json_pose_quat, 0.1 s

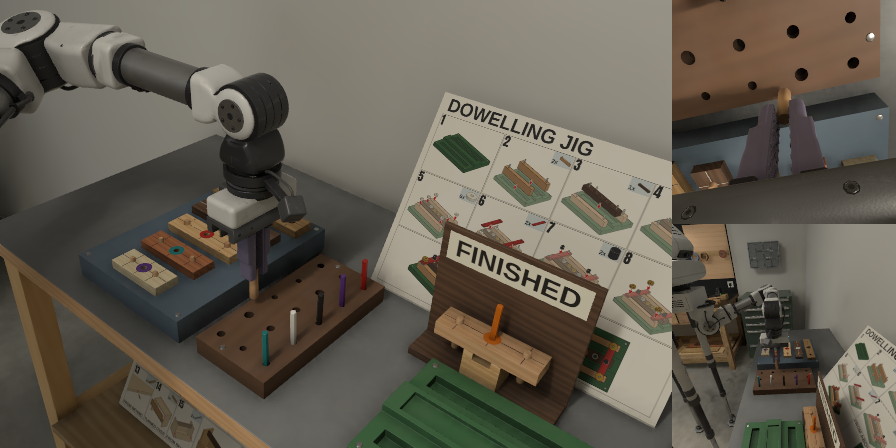R 575 -238 65, 0 1 -100, -99 11 0, 10. Base. Camera 44 -669 571, 73 43 -54, 53 -84 5
{"arm": {"position": [0.575, -0.238, 0.065], "rotation": [0.001, -0.666, 0.746, 0.003], "gripper": 0.010}, "base": [0.000, 0.000, 0.000]}

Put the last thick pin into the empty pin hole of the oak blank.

{"arm": {"position": [0.618, -0.222, 0.070], "gripper": 0.000}}
